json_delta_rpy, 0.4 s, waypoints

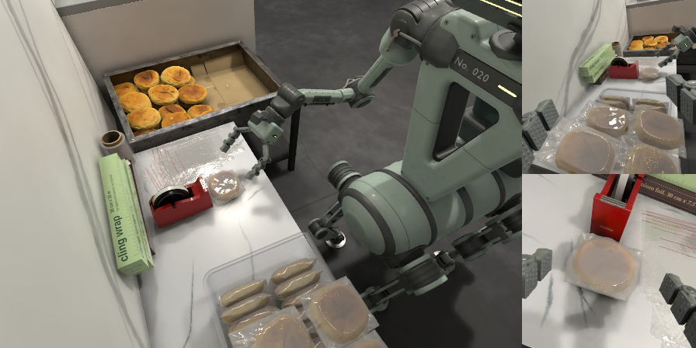R 539 -270 82, 80 15 -59, 19 -98 0, 116. L 540 328 303, 37 -92 -13, -92 -38 5, 116. Camera 689 259 729, -25 -56 -79, -90 43 -2

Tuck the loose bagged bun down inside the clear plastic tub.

{"right": {"position": {"x": 20.6, "y": 2.2, "z": -30.2}, "rotation": {"roll": 0.0, "pitch": 0.0, "yaw": 3.7}}, "left": {"position": {"x": 0.0, "y": -0.2, "z": 0.0}}}
